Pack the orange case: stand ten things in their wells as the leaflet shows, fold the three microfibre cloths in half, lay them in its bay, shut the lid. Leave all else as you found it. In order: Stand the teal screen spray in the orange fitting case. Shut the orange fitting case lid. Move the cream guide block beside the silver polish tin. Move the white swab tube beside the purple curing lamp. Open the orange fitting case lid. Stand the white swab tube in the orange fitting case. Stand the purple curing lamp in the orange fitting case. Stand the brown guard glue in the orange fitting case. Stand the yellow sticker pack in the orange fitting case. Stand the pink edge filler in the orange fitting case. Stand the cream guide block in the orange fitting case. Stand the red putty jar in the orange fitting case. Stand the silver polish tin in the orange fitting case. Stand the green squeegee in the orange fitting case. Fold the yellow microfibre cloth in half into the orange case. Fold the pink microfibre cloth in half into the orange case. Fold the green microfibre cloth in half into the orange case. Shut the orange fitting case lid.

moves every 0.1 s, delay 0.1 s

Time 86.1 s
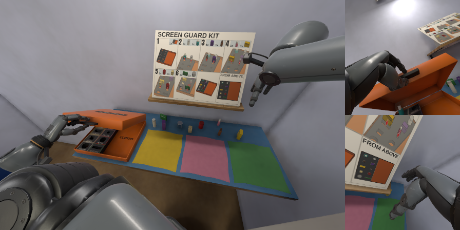C542 R583563349500600501557499582096t517487622i529606623m506607625r482607621e580491241 L398596346547555569489581442005t517468623i525438625m506456575r487460567e403583220 E535542

L504475522491500501500e485491515
L504476523491500501500e483488518
L505477525491499502500e482485520
L505478526491499502500e482483522
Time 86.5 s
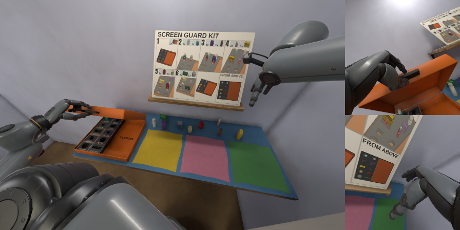C542 R582563349500600501557499582096t517487622i529606623m506607625r482607621e580491241 L400586356546566560487571431005t517469623i525438625m506456575r487460567e395577228 E535542

L505480526491500502500e482481525
L505481526491500501500e483480528
L505482527491499501500t500499500e485481530
L506483528491499502500e487482532
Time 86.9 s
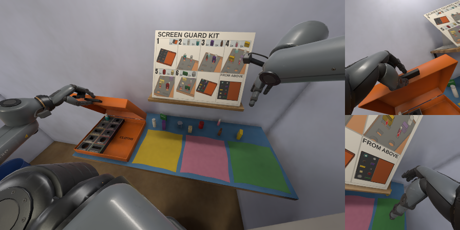C542 R582563349500600501557499582096t517487622i529606623m506607625r482607621e580491241 L402578367544575550486560422005t517469623i525438625m506456575r487460567e388569240 E535542

L506484529492500502500e489482534
L506486529492500501500e491480535
L506487530492499502500t500499500e494482534
L507488530492499503500e496483537
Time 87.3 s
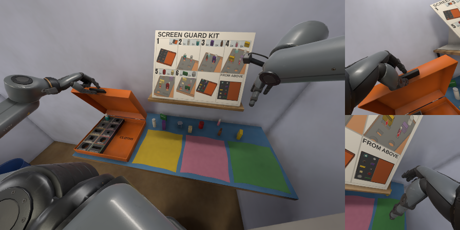C543 R583563349500600501557499582096t517487622i529606623m506607625r482607621e580491240 L404572380542582539485549414005t517468623i525438625m506456575r487460567e384560255 E535542

L507490530493498505500e499485535
L507491530493497507500t499500500e501485536
L508492531493497509500t500501500e503485537
L508494531493497509500e506486537
